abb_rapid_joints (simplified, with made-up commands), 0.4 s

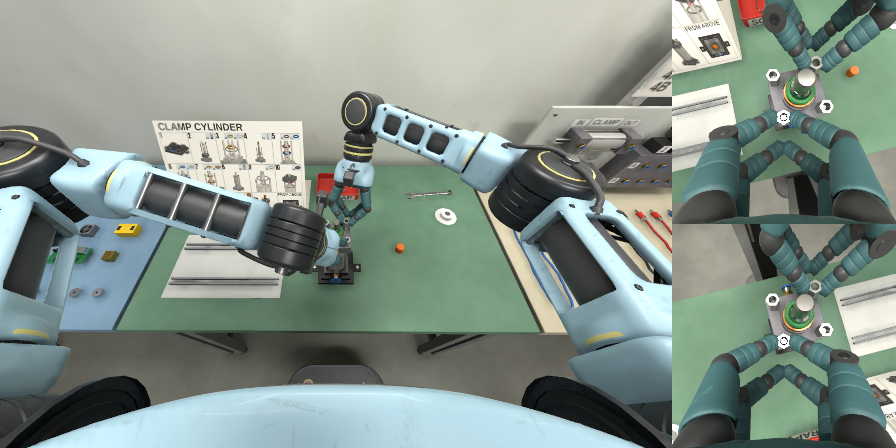R joints 84 14 -85 67 108 -101 -21, 455 -28 193, -44 11 -89, 25 97 0, 7, tips 19 -12 130, 19 12 130, -19 6 128, -19 -5 128. L joints 95 30 -100 135 -120 83 5, 371 27 192, 44 -11 -89, -25 -97 0, 7, tips 19 11 129, 19 -12 131, -19 -5 128, -19 5 128. Torso joints 781. Base. Head 0 54. Camera 128 0 621, 58 0 -81, 0 -100 0
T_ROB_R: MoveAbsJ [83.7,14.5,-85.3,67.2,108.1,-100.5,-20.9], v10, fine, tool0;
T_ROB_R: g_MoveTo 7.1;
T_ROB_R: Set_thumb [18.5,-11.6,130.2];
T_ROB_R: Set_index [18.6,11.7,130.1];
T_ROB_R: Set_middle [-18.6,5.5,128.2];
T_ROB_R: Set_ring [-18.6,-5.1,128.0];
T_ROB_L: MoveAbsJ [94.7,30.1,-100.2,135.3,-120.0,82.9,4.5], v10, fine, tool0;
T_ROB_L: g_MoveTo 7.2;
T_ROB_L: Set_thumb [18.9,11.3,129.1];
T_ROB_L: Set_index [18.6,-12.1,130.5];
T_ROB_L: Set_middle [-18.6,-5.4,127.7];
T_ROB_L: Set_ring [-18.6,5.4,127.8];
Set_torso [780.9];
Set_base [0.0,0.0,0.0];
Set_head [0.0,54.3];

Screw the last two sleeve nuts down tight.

T_ROB_R: MoveAbsJ [81.4,35.6,-83.9,94.6,106.4,-78.0,27.7], v300, fine, tool0;
T_ROB_R: g_MoveTo 0.0;
T_ROB_R: Set_thumb [18.5,4.2,122.3];
T_ROB_R: Set_index [18.6,-11.1,118.2];
T_ROB_R: Set_middle [-18.6,-12.3,118.2];
T_ROB_R: Set_ring [-18.6,12.5,118.1];
T_ROB_L: MoveAbsJ [96.7,48.5,-102.9,132.9,-103.8,56.6,-63.4], v200, fine, tool0;
T_ROB_L: g_MoveTo 0.0;
T_ROB_L: Set_thumb [18.9,-2.3,123.4];
T_ROB_L: Set_index [18.6,11.1,118.4];
T_ROB_L: Set_middle [-18.6,11.6,118.7];
T_ROB_L: Set_ring [-18.6,-11.6,118.8];
Set_base [0.1,0.0,0.0];
